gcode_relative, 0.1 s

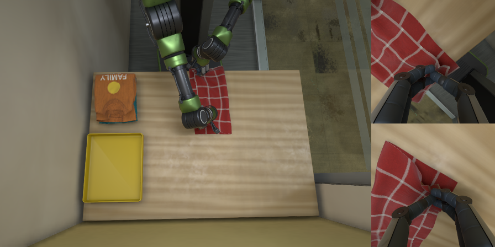R 594 -49 43, 2 -1 -100, 44 -90 1, 0, tips 0 -3 141, 12 4 145, -12 5 145. L 340 -30 47, 15 -2 -99, -83 -54 -12, 0, tips 0 3 141, 12 -5 145, -12 -2 143. Base. Camera 820 -185 1093, -22 5 -97, 16 99 1

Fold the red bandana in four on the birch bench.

T1 G91 G1 X-0.5 Y-2.0 Z-2.1 A0.0 B-0.2 C0.5 S0.0
T2 G91 G1 X-0.1 Y-3.8 Z-2.6 A0.0 B0.2 C-0.4 S0.0
